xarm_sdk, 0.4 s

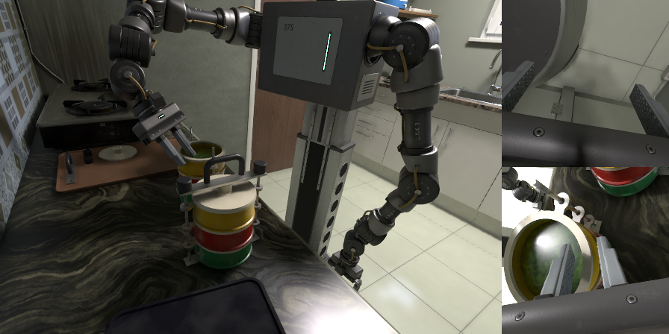R 534 -26 1003, -32 52 -79, 95 21 -24, 27. L 72 274 423, 9 0 -100, 21 98 2, 110. Base. Camera 844 479 1287, -65 -60 -47, -70 71 6
right.set_servo_cartesian([534.0, -26.3, 1002.8, -163.1, -34.3, 93.0])
right.set_gripper_position(212)
left.set_servo_cartesian([72.2, 274.5, 423.3, 179.0, 5.3, 167.6])
left.set_gripper_position(850)
base.move(0.0, 0.0, 0.0)

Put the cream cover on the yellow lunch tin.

right.set_servo_cartesian([546.0, -78.0, 1030.0, -165.4, -33.4, 83.1])
left.set_servo_cartesian([72.1, 274.5, 423.5, 179.0, 5.3, 167.6])
